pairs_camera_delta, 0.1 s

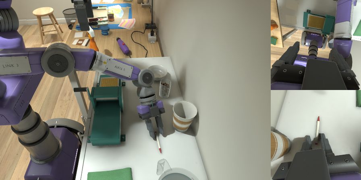R 84 170 723, 25 96 13, -93 27 -26, 30. L -167 -242 627, 2 71 70, 4 70 -71, 94. Camera 647, -2 -71 -70

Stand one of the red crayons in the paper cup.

R: position x=+1 y=+2 z=+1 grip=-30 | L: position x=+1 y=+0 z=+0
